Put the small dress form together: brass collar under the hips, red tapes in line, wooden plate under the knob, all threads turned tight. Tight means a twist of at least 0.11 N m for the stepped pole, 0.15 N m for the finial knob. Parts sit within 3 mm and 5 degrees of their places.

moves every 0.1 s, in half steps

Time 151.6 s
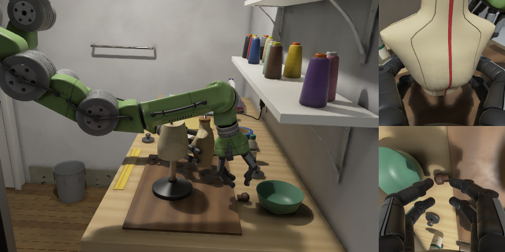C519 R540608445528596505405527516024t518480646i518520646m482520646r482480646e446555427 L515604485585528454453499412086t519553647i518451646m482455646r482546647e390558513

R498498499481434495500
R501498498481434495500
R500500500480434496500t500498500i500503500m500502500r500498500
R500498500478434495500m500502500
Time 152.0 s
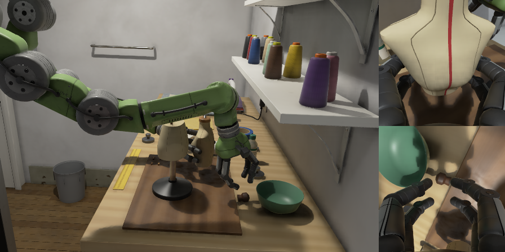C519 R540608445529596505410529466028t518478646i518522646m482522646r482478646e446555427 L515604485585528454453499412086t519553647i518451646m482455646r482546647e390558513

R500500500478434495500t500498500m500502500
R500500500480434496500
R500500500478436498500t500497500i500502500m500503500r500497500
R501500498478436498500
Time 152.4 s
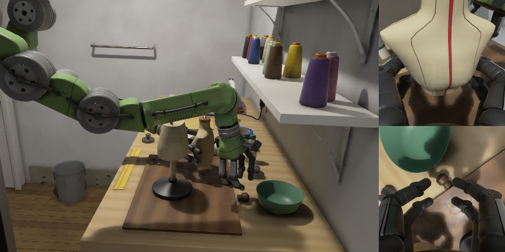C519 R541609445529596504438522425032t518476646i518524646m482524647r482476646e447554428 L515604485585528454453499412086t519553647i518451646m482455646r482546647e390558513

R503502500478434498500i500502500
R506504499477434499500
R504506501479438501500
R504504501483450502500
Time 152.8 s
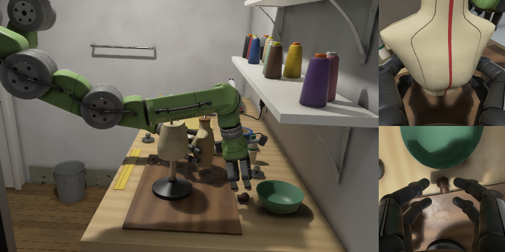C519 R542610445528596502485506401037t518473646i518526646m482526647r482474646e449551428 L515604485585528454453499412086t519553647i518451646m482455646r482546647e390558513

R503502500489464501500
R501498498493480499500
hold
hold
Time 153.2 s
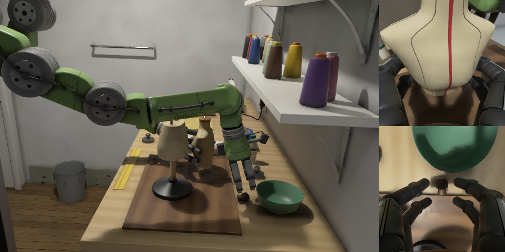C519 R543610445527596501503500400037t518473646i518526646m482526647r482474646e450550429 L515604485585528454453499412086t519553647i518451646m482455646r482546647e390558513

R497498500
R497502500
R502514501
R504528501t500502500i500498500m500497500r500502500
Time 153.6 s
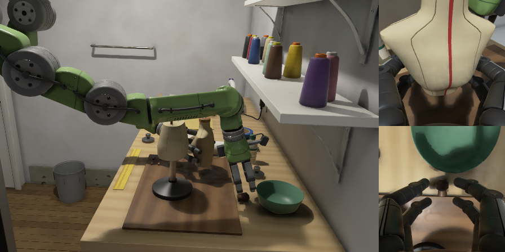C519 R543612445527596501502500400037t518473646i518527646m482526647r482474646e451549429 L515604485585528454453499412086t519553647i518451646m482455646r482546647e390558513

R507534501i500496499m500496499r500504499
R507538498t500506499i500491498m500491498r500509498
R507530498t500501500i500499500m500499500r500501500
R503522500t500504499i500495499m500494499r500505499
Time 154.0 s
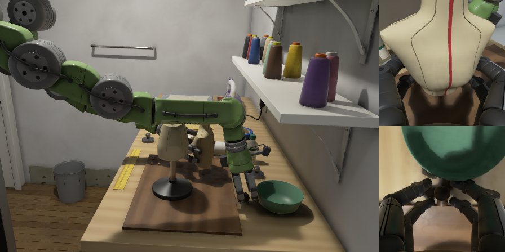C519 R546620445526596500502500400027t518478646i518521645m482520645r482480645e454545430 L515604485585528455453499412086t519553647i518451646m482455646r482546647e390558513

R500510500t500498500i500503501m500503501r500497501
Rt500499501m500503501r500497501
R497496500500500500500t500498501
Rt500501501i500499501m500498501r500501501
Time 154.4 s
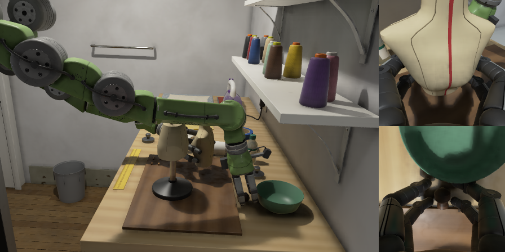C519 R546621446526596500502500400031t518476647i518523646m482523647r482477646e455544430 L515604485585528454453499412086t519553647i518451646m482455646r482546647e390558513

R496496499t500507500i500492500m500495500r500508500
Rt500505500i500490500r500510500
Rt500506500i500495500m500494500r500505500
Rt500505500i500496500m500495500r500504500
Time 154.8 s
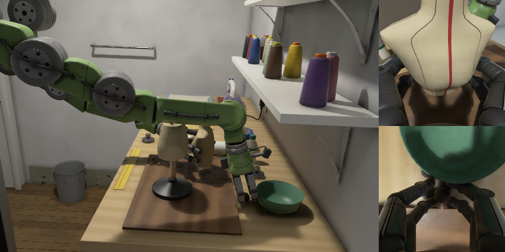C519 R546621446526596500502500400016t518483647i518515646m482518647r482484647e455543430 L515604485585528454453499412086t519553647i518451646m482455646r482546647e390558513

Rt500501499m500498499r500502499 Li501554485m501552482r501449482
Rt500503498i500494497m500494497r500507497
Rt500506497i500489495m500488495r500513495 Li501554485m501553482r501449482
Rt500508497i500488495m500486494r500515494 Li501554485m501553482r501449482
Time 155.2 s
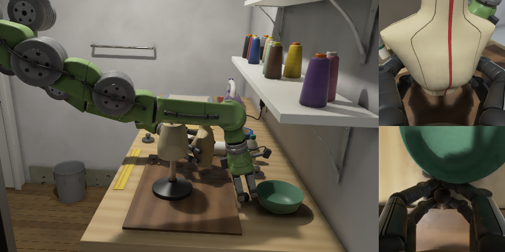C519 R546621446526596500502500400002t518489644i518507643m482516646r482486646e455543430 L515604485585528454453499412086t519553647i518451646m482455646r482546647e390558513

Li501553485m501553482r501449482
Rm500486495 Li501553485m501552482r501449482
Rt500499500i500501501m500491497r500510497 Li501554485m501552482r501449482
Rt500495502i500507503m500497499r500503499 Li501554485m501553482r501449482
Li501554485m501553482r501449482
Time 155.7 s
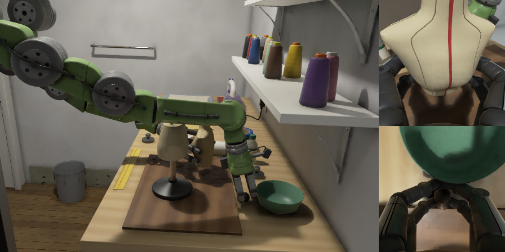C519 R546621446526596500502500400001t518489644i518506643m482516646r482486646e455543430 L515604485585528454453499412086t519553647i518451646m482455646r482546647e390558513

Rt500501500i500500499m500491497r500509497 Li501553485m501553482r501449482
Rt500506497i500492496m500486494r500514494 Li501553485m501552482r501449482
Rr500514494 Li501554485m501552482r501449482
Ri500495498m500486495 Li501554485m501553482r501449482
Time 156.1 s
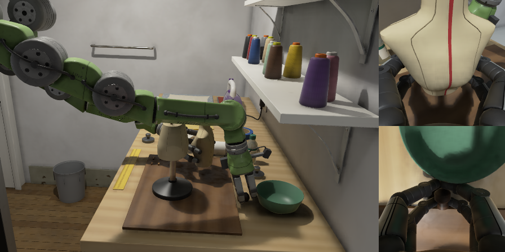C519 R546621446526596500502500400000t518491643i518504642m482516646r482486646e455543430 L515604485585528454453499412086t519553647i518451646m482455646r482546647e390558513

Rt500499501i500501501m500491497r500509497 Li501554485m501553482r501449482
Rt500495502i500507503m500497499r500503499 Li501553485m501553482r501449482
Li501553485m501552482r501449482
Rt501500500i500499500m500491497r500509497 Li501553485m501552482r501449482
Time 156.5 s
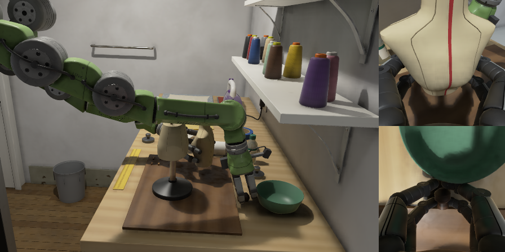C519 R546621446526596500502500400006t518487645i518509644m482517646r482486646e455543430 L515604485585528454453499412086t519553647i518451646m482455646r482546647e390558513

Rt500506498i500492496m500486495r500514494 Li501554485m501553482r501449482
Li501554485m501553482r501449482
Ri500495498m500486495 Li501554485m501553482r501449482
Rt500499500i500501501m500490497r500509497 Lt499461496i501553485m501552482r501449482
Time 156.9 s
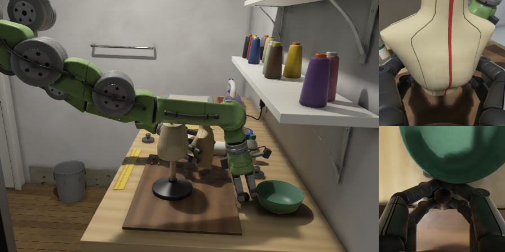C519 R546621446526596500502500400000t518491644i518504642m482516646r482487646e455543430 L515604485585528454453499412086t519553647i518451646m482455646r482546647e390558513

Rt500495502i500507503m500497499r500503499 Li502553485m501552482r501449482
Lt500461495i502553485m501552482r501449482
Rt500501500i500500499m500491497r500508497 Li501553485m501552482r501449482
Rt500506497i500492496m500485494r500514494 Li501553485m501553482r501449482
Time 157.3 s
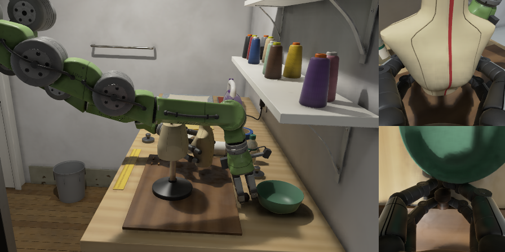C519 R546621446526596500502500400006t518487645i518509644m482517646r482486646e455543430 L515604485585528454453499412086t518553647i518451646m482455646r482546647e390558513

Li501554485m501553482r501449482
Rm500486495 Li501554485m501552482r501449482
Rt500499501i500501501m500491497r500509497 Li501553485m501552482r501449482
Rt500495502i500507503m500497499r500503499 Li501553485m501553482r501449482
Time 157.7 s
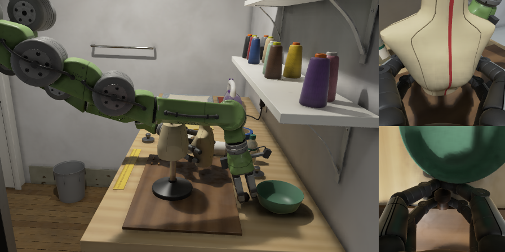C519 R546621446526596500502500400000t518490644i518505642m482516646r482486646e455543430 L515604485585528454453499412086t518553647i518451646m482455646r482546647e390558513

Li501554485m501553482r501449482
Rt500500499i500500501m500491497r500509497 Li501554485m501552482r501449482
Rt500506498i500492497m500486495r500514495 Li501553485m501552482r501449482
Ri500491496 Li501553485m501553482r501449482
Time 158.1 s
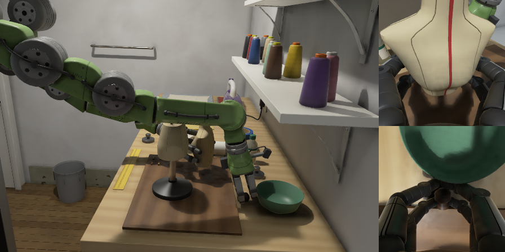C519 R546621446526596500502500400001t518490644i518507644m482516646r482486646e455543430 L515604485585528454453499412086t518553647i518451646m482455646r482546647e390558513

Ri500494497m500486495 Li501554485m501553482r501449482
Rt500499500i500501500m500490497r500509497 Li501554485m501552482r501449482
Rt500495502i500506503m500497499r500503499 Li501553485m501552482r501449482
Rt500495502 Li501553485m501553482r501449482
Rt500499500i500499500m500491497r500508497 Li501554485m501553482r501449482
